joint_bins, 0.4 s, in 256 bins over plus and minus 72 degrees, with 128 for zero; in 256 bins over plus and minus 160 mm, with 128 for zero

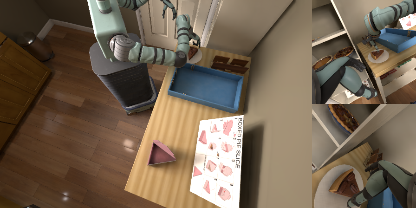R joints 69 35 -64 95 88 -136 147, 527 -137 88, -8 -12 -99, 82 -57 0, 58, tips 13 -9 104, 13 87 104, 5 37 63. L joints 34 33 -12 121 100 -109 61, 420 107 164, -24 -35 -91, -83 56 0, 61, tips 12 -3 104, 18 -76 105, 4 -76 105. Torso joints 288. Base. Camera 93 -801 971, 4 34 -94, 95 -30 -6

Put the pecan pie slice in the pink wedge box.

126 128 128 127 125 131 126 180 128 129 128 128 126 128 128 128 128 128 128 128 128 128 128 128 195 128 128 128 128 128 128 128 128 128 128 128 128 128
